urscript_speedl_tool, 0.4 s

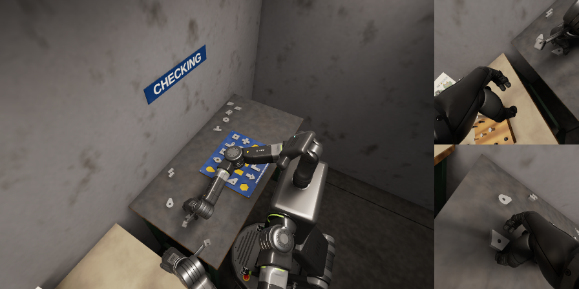R -170 1168 517, 0 100 0, -69 0 72, 56, tips 15 11 125, 24 83 126, 7 82 126, -10 40 66, -22 39 60. L -180 984 237, 0 100 0, 81 0 -59, 44, tips 15 -17 124, 24 -76 125, 7 -76 125, -10 -40 66, -21 -39 59. Base. Camera 2050, -2 76 65, 100 3 0

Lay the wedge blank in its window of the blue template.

speedl(in_tool([-0.003, -0.001, 0.008, 0.00, 0.00, 0.00]), a=5) # right
rq_move(110) # right
set_thumb([0.000, 0.006, 0.000]) # right
set_index([0.000, -0.005, 0.000]) # right
set_middle([0.000, -0.006, 0.000]) # right
set_ring([0.000, 0.000, 0.000]) # right
set_little([0.000, 0.000, 0.000]) # right
speedl(in_tool([0.000, 0.000, 0.000, 0.00, 0.00, 0.00]), a=5) # left
rq_move(140) # left
set_thumb([0.000, 0.000, 0.000]) # left
set_index([0.000, 0.000, 0.000]) # left
set_middle([0.000, 0.000, 0.000]) # left
set_ring([0.000, 0.000, 0.000]) # left
set_little([0.000, 0.000, 0.000]) # left
set_base([0.000, 0.000, 0.000])
